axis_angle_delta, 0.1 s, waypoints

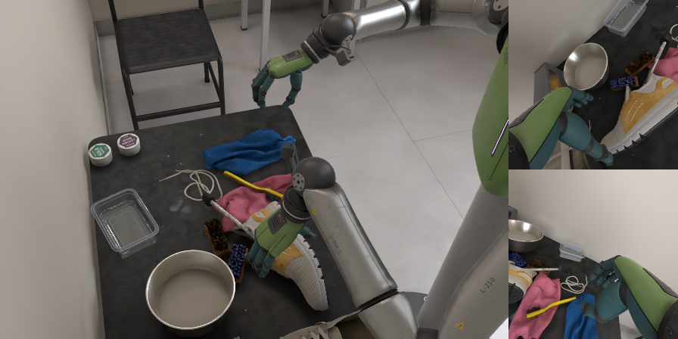R 539 -170 238, 20 27 -94, 91 31 29, 42, tips 16 21 124, 21 76 125, 4 79 125, -12 78 122, -27 80 109. L 480 190 178, -29 -13 -95, -87 -39 32, 96, tips 15 12 123, 21 -106 124, 4 -106 125, -13 -107 122, -28 -104 102. Camera 462 805 1101, 9 -66 -75, -99 -13 0

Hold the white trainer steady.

right position: -1.3 0.9 -1.6; rotation: 0.47 -0.54 0.69 5.0; gripper: 4.6; thumb: -0.1 -0.5 0.1; index: 0.0 0.1 0.0; middle: 0.0 0.1 0.0; ring: 0.0 -0.1 0.0; little: 0.0 -0.1 0.0
left position: -1.0 -0.9 -2.1; rotation: -0.16 0.58 0.80 4.5
